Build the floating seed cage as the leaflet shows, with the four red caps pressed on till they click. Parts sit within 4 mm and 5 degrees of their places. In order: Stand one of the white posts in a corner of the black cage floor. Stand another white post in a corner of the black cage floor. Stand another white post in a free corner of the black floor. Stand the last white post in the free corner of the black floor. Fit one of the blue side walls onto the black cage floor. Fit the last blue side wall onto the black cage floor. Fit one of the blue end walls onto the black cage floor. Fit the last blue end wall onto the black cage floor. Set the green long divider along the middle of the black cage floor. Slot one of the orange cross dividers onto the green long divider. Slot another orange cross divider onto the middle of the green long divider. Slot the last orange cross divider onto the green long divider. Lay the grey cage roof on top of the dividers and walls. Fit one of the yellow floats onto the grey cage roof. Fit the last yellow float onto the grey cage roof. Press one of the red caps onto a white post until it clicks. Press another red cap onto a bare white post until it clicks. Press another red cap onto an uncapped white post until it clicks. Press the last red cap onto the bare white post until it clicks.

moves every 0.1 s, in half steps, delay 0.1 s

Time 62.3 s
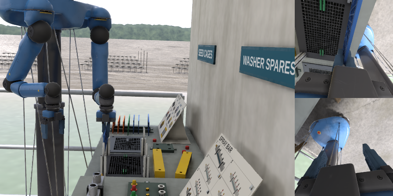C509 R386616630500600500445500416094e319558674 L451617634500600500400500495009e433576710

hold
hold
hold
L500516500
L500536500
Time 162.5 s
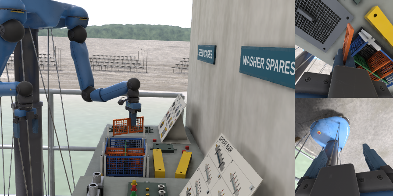C509 R352616630500600500445500417094e285558674 L482613682500600501548501412009e414576721

L469498414497536501500
L484502421499536502500
L502506426500536500500
L516508434498532499500
L523508446498526499500
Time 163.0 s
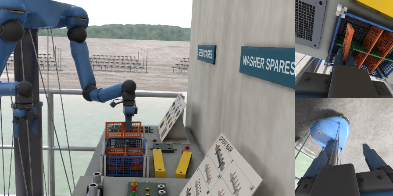C509 R352616630500600500445500417094e285558674 L478614659500600501515501401009e418574711

L520506465500516500500
L511502483500508500500
hold
L500498500
hold
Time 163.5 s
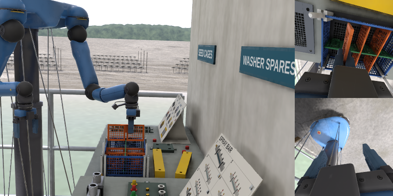C509 R352616630500600500445500417094e285558674 L481615652500600500505500400009e423570705

hold
hold
L500504500
L500510500
L499512502
L499510502
